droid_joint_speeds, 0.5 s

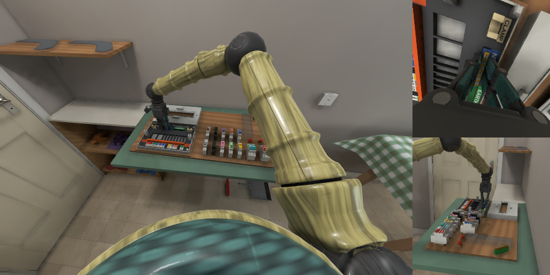R joints 112 4 49 77 -53 -62 -15, 825 105 54, -3 0 -100, 94 -34 -2, 13. Torso joints 598. Base. Head -12 46. Camera 129 -17 628, 68 -14 -72, -21 -98 0

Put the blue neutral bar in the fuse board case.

[-0.03, -0.01, -0.02, -0.02, 0.00, 0.02, -0.01, 1.00, 0.000, 0.000, 0.000, 0.000, 0.00, 0.00]
